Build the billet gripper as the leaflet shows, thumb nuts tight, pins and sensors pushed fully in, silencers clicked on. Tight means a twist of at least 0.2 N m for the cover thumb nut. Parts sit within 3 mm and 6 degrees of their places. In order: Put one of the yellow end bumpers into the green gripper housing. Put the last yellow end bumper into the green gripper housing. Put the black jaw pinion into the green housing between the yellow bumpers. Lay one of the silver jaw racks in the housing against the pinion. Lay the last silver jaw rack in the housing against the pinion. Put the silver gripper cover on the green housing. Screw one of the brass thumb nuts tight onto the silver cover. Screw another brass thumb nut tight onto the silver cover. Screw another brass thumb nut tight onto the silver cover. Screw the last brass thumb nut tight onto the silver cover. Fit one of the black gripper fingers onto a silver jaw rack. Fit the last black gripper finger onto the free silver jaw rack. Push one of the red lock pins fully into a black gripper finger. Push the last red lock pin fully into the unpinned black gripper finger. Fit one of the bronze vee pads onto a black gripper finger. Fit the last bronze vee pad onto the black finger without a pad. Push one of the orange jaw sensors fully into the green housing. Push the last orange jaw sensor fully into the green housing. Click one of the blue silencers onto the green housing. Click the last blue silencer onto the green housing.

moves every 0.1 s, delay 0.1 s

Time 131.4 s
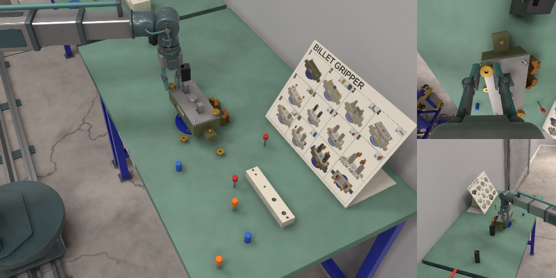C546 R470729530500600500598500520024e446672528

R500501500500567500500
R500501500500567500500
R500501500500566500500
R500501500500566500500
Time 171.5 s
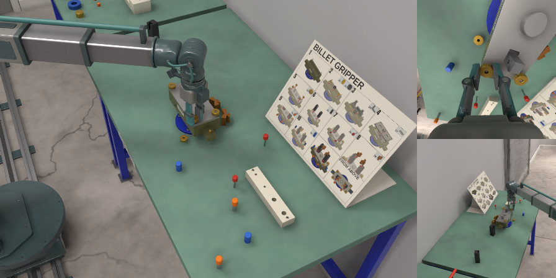C546 R490729490500600500569500572024e465672494

R500500500500567500500
R500500500500567500500
R500500500500566500500
R500500500500566500500
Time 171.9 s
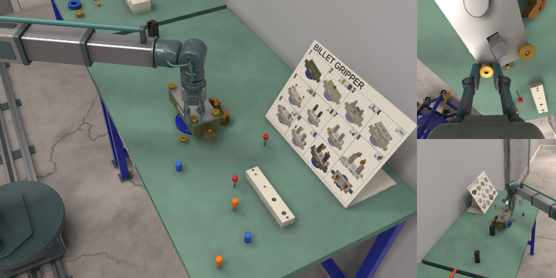C546 R489729490500600500599500488023e465672494

R500500500500566500500
R500501500500566500500
R500501500500566500500
R500501500500567500500
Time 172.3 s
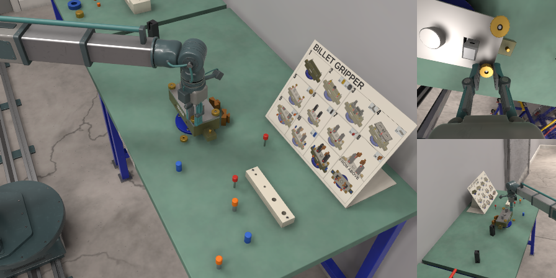C546 R489729490500600500559500419023e465672494

R501501500500567500500
R501501500500567500500
R501501499500566500500
R501501499500566500500
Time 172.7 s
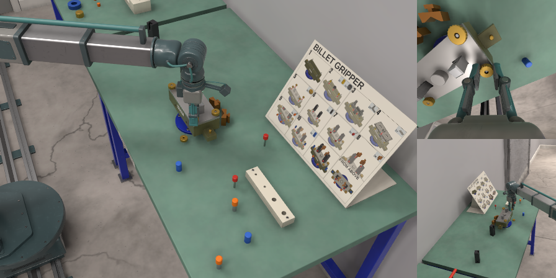C546 R489729490500600500490500401023e465673494

R501501499500566500500
R501501499500566500500
R500501499500566500500
R500501499500567500500
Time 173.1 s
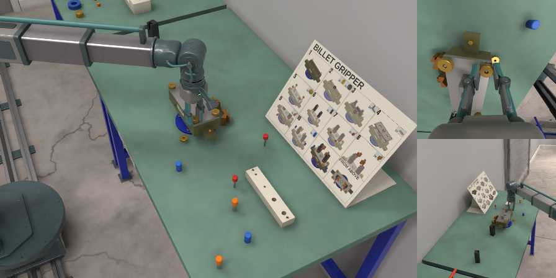C546 R489729490500600500414500449023e465673494

R500501499500567500500
R500501499500567500500
R500501499500566501500
R500501499500566501500
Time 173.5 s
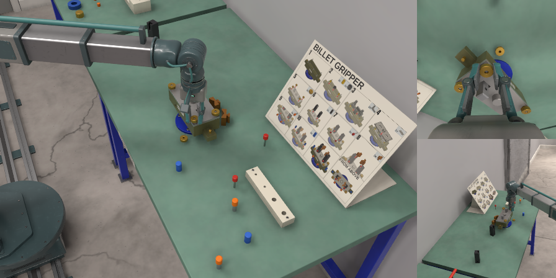C546 R489729490500600500404500529023e465673494

R500501499500566500500
R500501499500565500500
R500501499500555500500
R500501499500542500500
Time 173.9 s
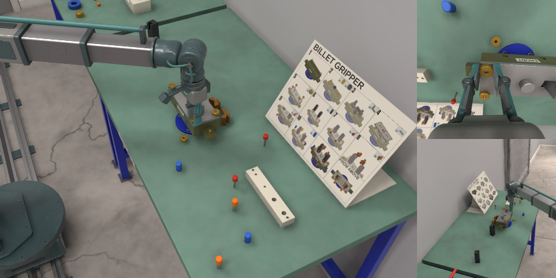C546 R490729490500600500448500585023e465673494

R500501499500525500500
hold
hold
hold
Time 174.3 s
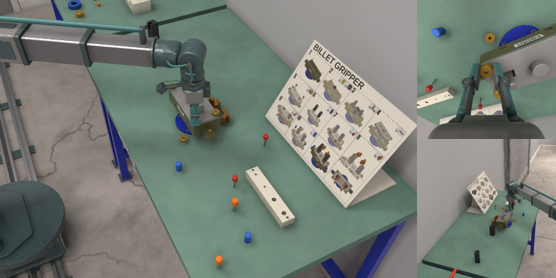C546 R490729490500600500494500600023e465673494

hold
R500501499500488500510
R500501499500475500508
R500501499500457500500
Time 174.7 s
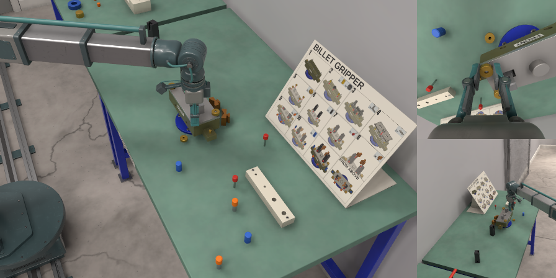C546 R490729490500600500491500600023e465673494

R500500500500444500500
R500499501500436500500
R500499501500434500500
R500500500500434500500
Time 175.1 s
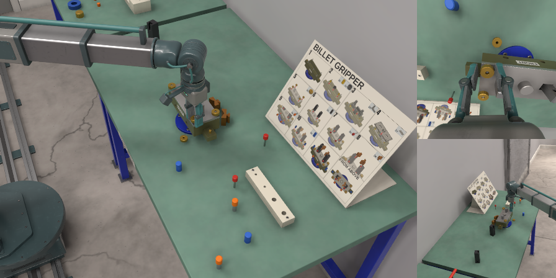C546 R490729490500600500443500582032e465673494

R500500500500434500500
R500500500500434500500
R500500500500434500500
R500500500500434500500
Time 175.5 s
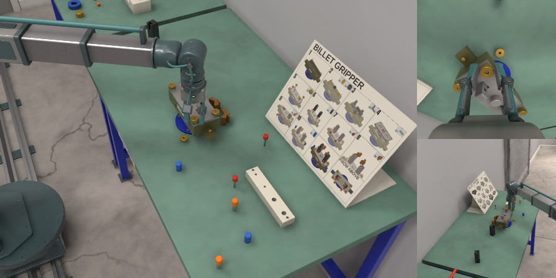C546 R490729490500600500401500513032e465673494

R500500500500434500500
R500500500500433500500
R500500500500433500500
R500500500500434500500
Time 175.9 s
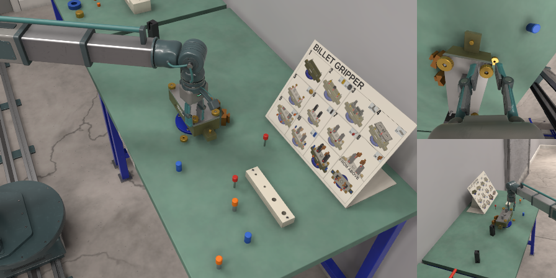C546 R490729490500600500430500428032e465673494

R500500500500434500500
R500500500500434500500
R500500500500434500500
R500500500500434500500
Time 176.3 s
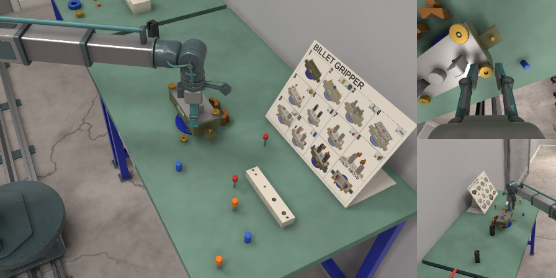C546 R490729490500600500496500400032e465673494

R500500500500434500500
R500500500500433500500
R500500500500433500500
R500500500500434500500
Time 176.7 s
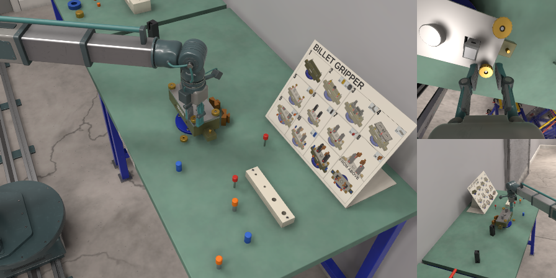C546 R490729490500600500571500429032e465673494

R500500500500434500500
R500500500500434500500
R500500500500434500500
R500500500500434500500
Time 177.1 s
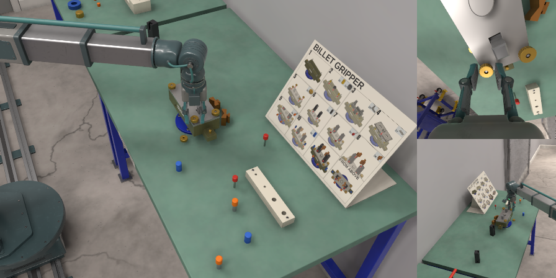C546 R490729490500600500600500505032e465673494

R500500500500435500500
R500500500500445500500
R500500500500460500483
R500500500500487500500
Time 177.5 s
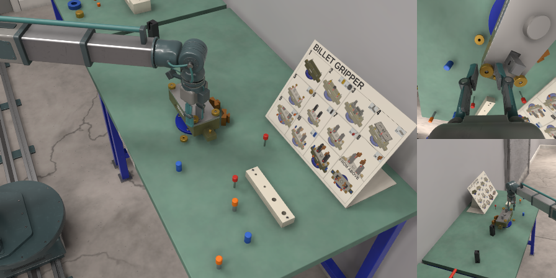C546 R490729490500600500559500581032e465673494

R500500500500513500500
R500500500500538500500
R499500500500555500500
R500500500500563500500
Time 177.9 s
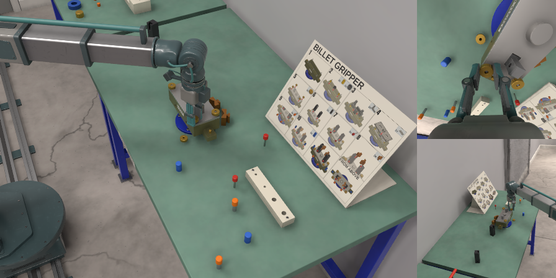C546 R490729490500600500562500578024e465673494

R500500500500566500500
R500500500500566500500
R500500500500566500500
R500500500500566500500
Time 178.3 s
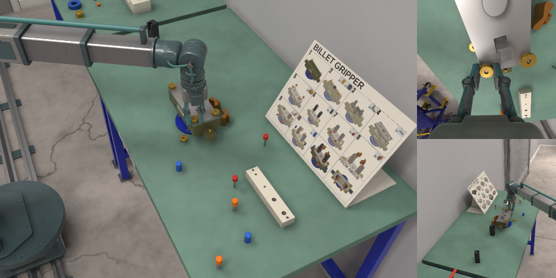C546 R489729490500600500598500519024e465673494

R500501500500567500500
R500501500500567500500
R500501500500566500500
R500501500500566500500
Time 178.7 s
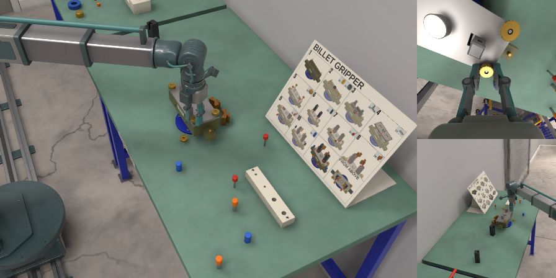C546 R489729490500600500574500433024e465673494

R501501500500566500500
R501501500500567500500
R501501500500567500500
R501501499500566500500
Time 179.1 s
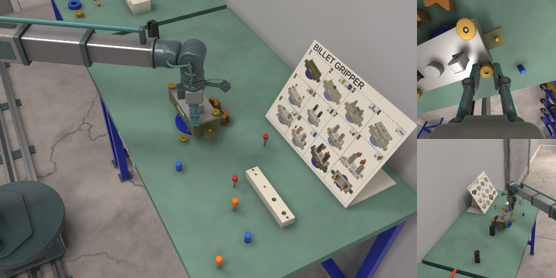C546 R489729490500600500511500401024e465673494

R501501499500566500500
R501501499500566500500
R501501499500567500500
R501501499500567500500
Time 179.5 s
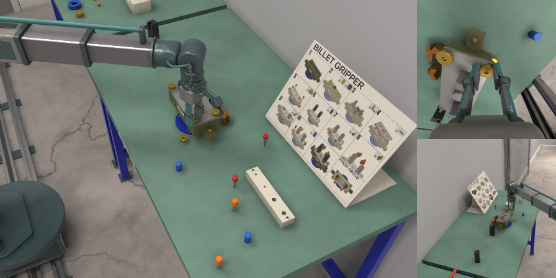C546 R489729490500600500434500425024e465673494

R500501499500566500500
R500501499500566500500
R500501499500566500500
R500501499500567501500
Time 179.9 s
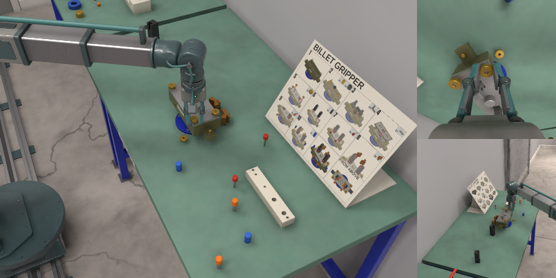C546 R489729490500600500400500509024e465673494

R500501499500567501500
R500501499500566501500
R500501499500564500500
R500501499500555500500
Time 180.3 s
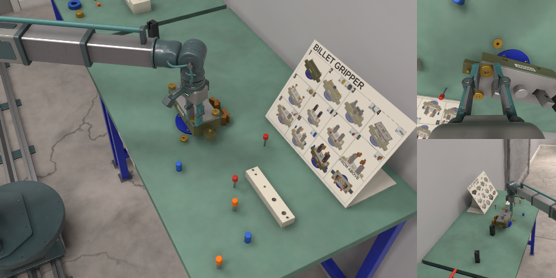C546 R490729490500600500432500573024e465673494

R499501499500542500500
R499501499500525500500
hold
hold
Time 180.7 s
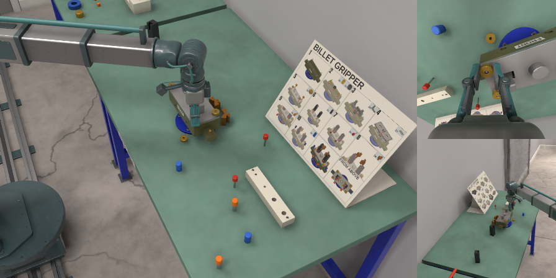C546 R490729490500600500491500600024e465673494

hold
hold
R500500500500500500500
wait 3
R500500499500488500510
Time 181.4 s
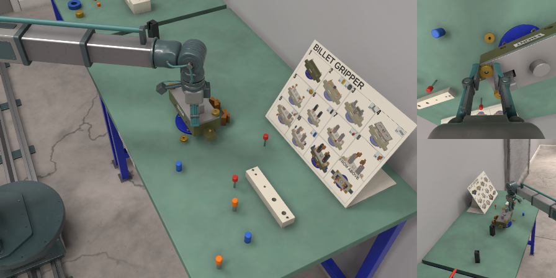C546 R490729490500600500495500600024e465673494

R499501499500474500507
R499501499499456500500
R500500500499443500500
R500500501500435500500
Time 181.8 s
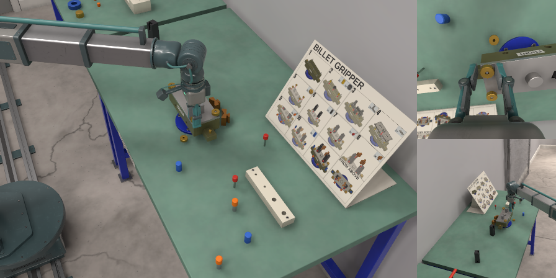C546 R489730490500600500459500591031e464673494

R500500500500433501500
R500500500500432500500
R500500500500432500500
R500500500500432500500
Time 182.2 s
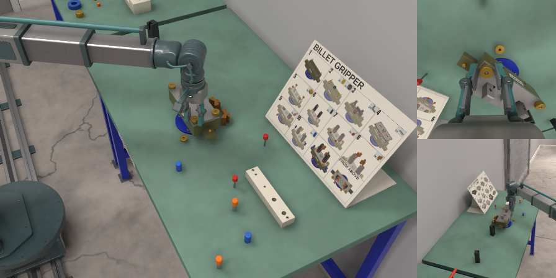C546 R489730490500600500405500530031e465673494

R500500500500432500500
R500500500500432500500
R500500500500432500500
R500500500500432500500
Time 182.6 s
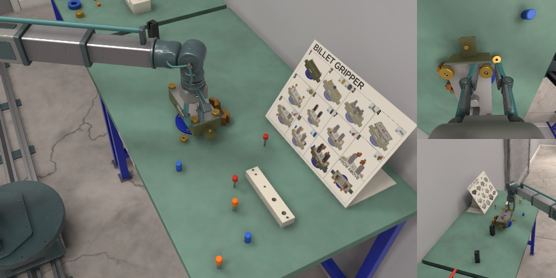C546 R489730490500600500414500448031e465673494

R500500500500432500500
R500500500500432500500
R500500500500432500500
R500500500500432500500
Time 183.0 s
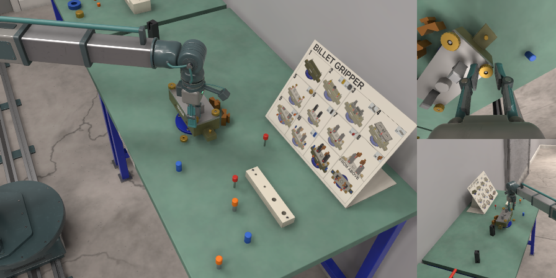C546 R489730490500600500483500402031e465673494

R501500500500432500500
R500500500500432500500
R500500500500432500500
R500500500500432500500
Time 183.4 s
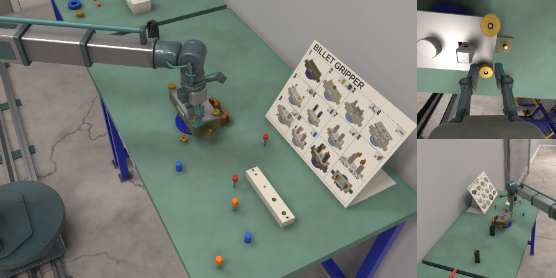C546 R489730490500600500563500422031e465673494

R500500500500434500500
R500500500500444500500
R500500500500459500469
R500500500500486500500
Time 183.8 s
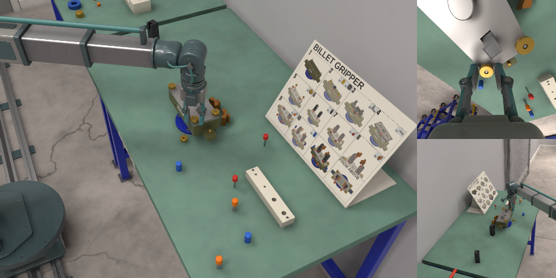C546 R489730490500600500599500487031e465673494

R500500500500513500500
R500500500500539500500
R500500500500555500500
R500500500500564500500
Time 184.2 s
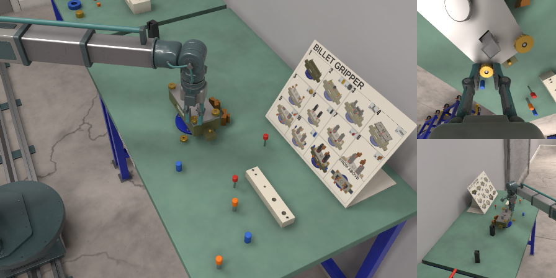C546 R489730490500600500597500477024e465673494

R500500500500567500500
R501501500499567500500
R501501500499567500500
R501501500500567500500
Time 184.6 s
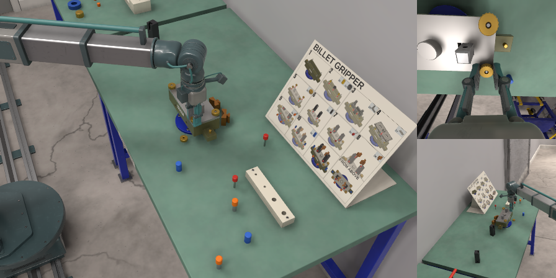C546 R489730490500600500541500409023e465673494

R501501500500567500500
R501501500500567500500
R501501499500567500500
R501501499500567500500
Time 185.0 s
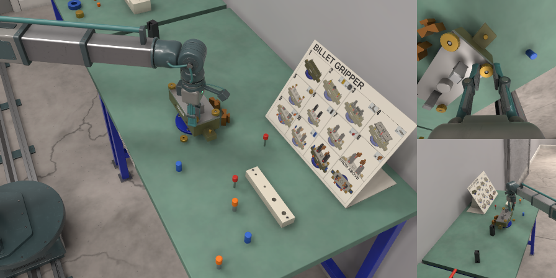C546 R489730490500600500459500409023e465673494

R501501499500567500500
R501501499500567500500
R501501499499567500500
R500501499499567500500
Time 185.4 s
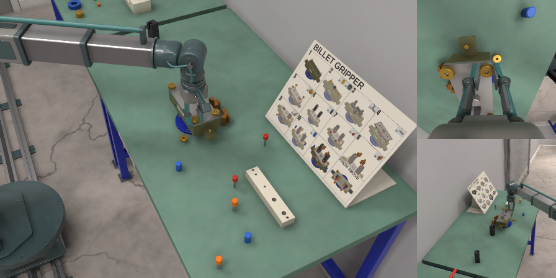C546 R489730490500600500409500459023e465673494

R500501499500565500500
R500500500500493500500
hold
hold
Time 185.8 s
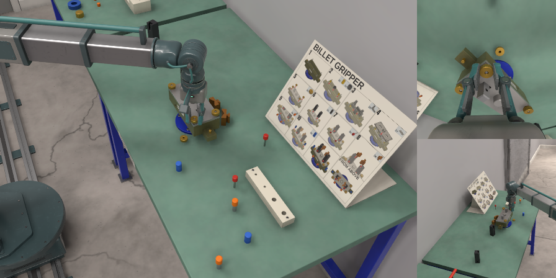C546 R489730490500600500403500523024e465673494

hold
hold
R500500501500514500500
R500500501500528500500
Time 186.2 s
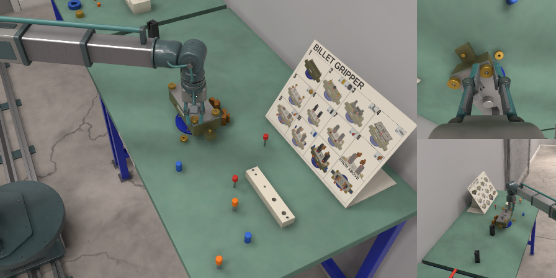C546 R489730490500600500400500494023e465673494

R500500500500531500500
R500500499500524500500
R500500499500518500500
R500500500500515500500
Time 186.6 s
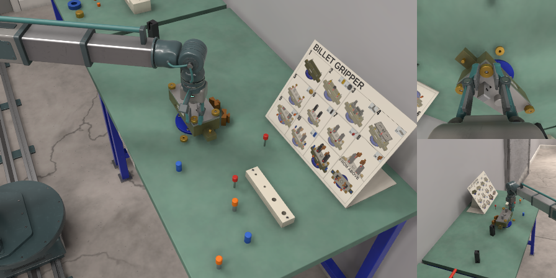C546 R489730490500600500404500527024e465673494

R500500500500514500500
R500500500500513500500
R500500500500513500500
R500500500500513500500
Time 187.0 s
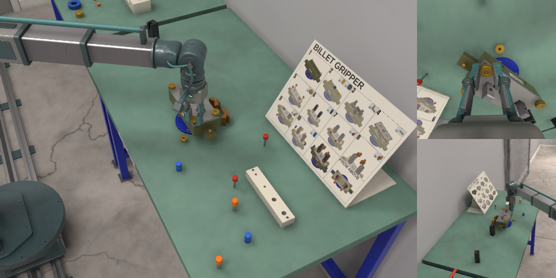C546 R489730490500600500410500543023e465673494

R500500500500513500500
R500500500500514500500
R500500500500514500500
R500500500500514500500
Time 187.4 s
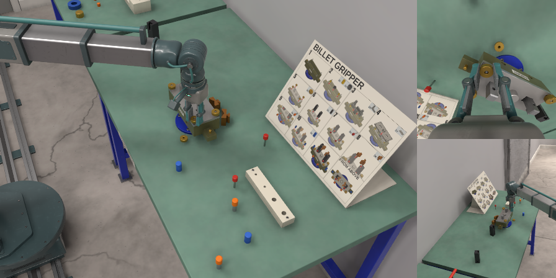C546 R489730490500600500418500557023e465673494

R500500500500514500500
R500500500500514500500
R500500500500514500500
R500500500500513500500
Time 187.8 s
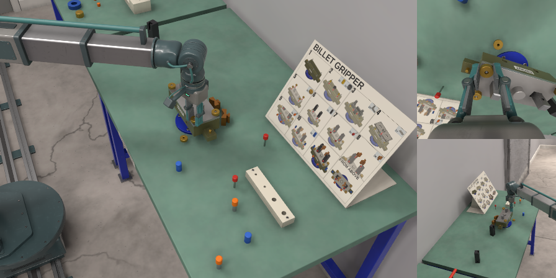C546 R489730490500600500428500570024e465673494

R500500500500509500500
hold
hold
hold
